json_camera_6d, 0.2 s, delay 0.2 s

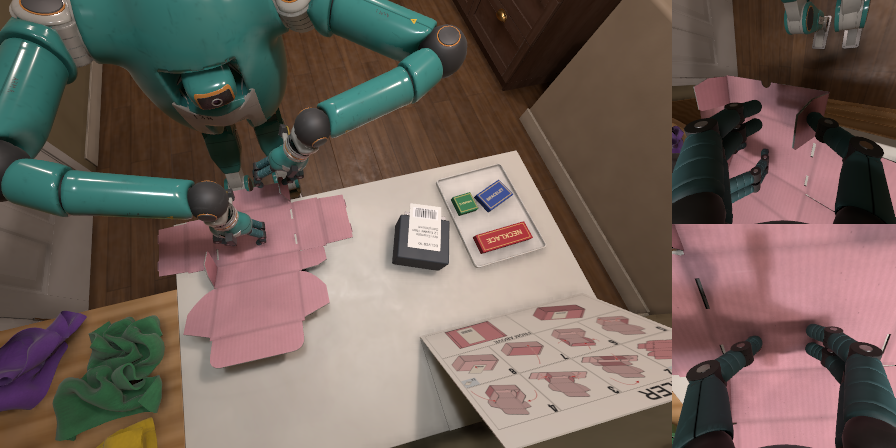R -232 41 767, 1 35 94, 98 -18 6, 48, tips 0 -33 146, 12 32 147, -12 32 147. L -162 -112 772, -50 32 81, 85 -3 53, 50, tips 0 34 145, 12 -32 147, -12 -32 147. Base. Camera 751, 0 -36 -93
{"right": {"position": [-0.232, 0.041, 0.767], "rotation": [-0.194, -0.918, 0.346, 0.981, -0.184, 0.061], "gripper": 0.048, "thumb": [0.000, -0.033, 0.146], "index": [0.012, 0.032, 0.147], "middle": [-0.012, 0.032, 0.147]}, "left": {"position": [-0.162, -0.112, 0.772], "rotation": [-0.194, -0.947, 0.256, 0.845, -0.030, 0.533], "gripper": 0.050, "thumb": [0.000, 0.034, 0.145], "index": [0.012, -0.032, 0.147], "middle": [-0.012, -0.032, 0.147]}, "base": [0.000, 0.000, 0.000]}

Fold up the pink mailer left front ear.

{"right": {"position": [-0.233, 0.044, 0.777], "rotation": [-0.197, -0.920, 0.340, 0.980, -0.192, 0.048], "gripper": 0.047, "thumb": [0.000, -0.032, 0.147], "index": [0.012, 0.032, 0.146], "middle": [-0.012, 0.032, 0.147]}, "left": {"position": [-0.201, -0.094, 0.794], "rotation": [-0.199, -0.947, 0.254, 0.877, -0.057, 0.477], "gripper": 0.047, "thumb": [0.000, 0.032, 0.145], "index": [0.012, -0.032, 0.146], "middle": [-0.012, -0.032, 0.147]}, "base": [0.000, 0.000, 0.000]}
